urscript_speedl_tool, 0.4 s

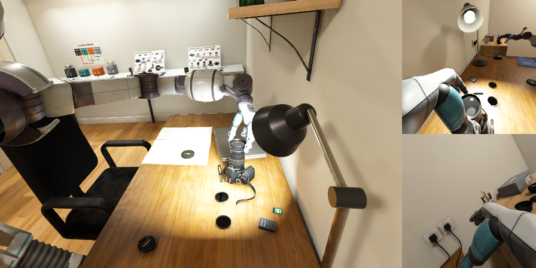R -94 431 -128, 83 35 43, 51 -17 -84, 119, tips 21 -14 152, 30 130 154, 6 130 155. L 113 444 726, -39 89 -23, -49 1 87, 55, tips 21 -7 153, 21 -108 154, 9 -56 85. Base. Camera 1348, -4 47 88, 100 9 0

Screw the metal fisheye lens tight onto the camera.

speedl(in_tool([0.000, 0.000, 0.000, 0.00, 0.00, 0.00]), a=5) # right
rq_move(0) # right
set_thumb([0.000, 0.000, 0.000]) # right
set_index([0.000, 0.000, 0.000]) # right
set_middle([0.000, 0.000, 0.000]) # right
speedl(in_tool([0.001, 0.005, 0.001, 0.40, -0.18, -1.31]), a=5) # left
rq_move(141) # left
set_thumb([0.002, -0.005, 0.000]) # left
set_index([0.000, 0.000, 0.000]) # left
set_middle([0.000, 0.003, 0.014]) # left
set_base([0.000, 0.000, 0.000])
